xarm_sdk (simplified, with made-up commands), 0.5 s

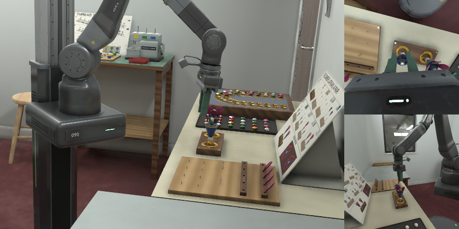R 408 264 129, -4 -8 -100, -89 46 0, 23. Base. Camera 1569 -739 538, -77 58 -27, 59 81 6
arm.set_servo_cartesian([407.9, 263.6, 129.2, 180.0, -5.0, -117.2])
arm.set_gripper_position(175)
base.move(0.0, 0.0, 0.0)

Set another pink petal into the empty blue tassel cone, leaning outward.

arm.set_servo_cartesian([407.1, 262.1, 125.9, 180.0, -0.2, -117.2])
arm.set_gripper_position(137)
base.move(0.1, -0.1, 0.0)
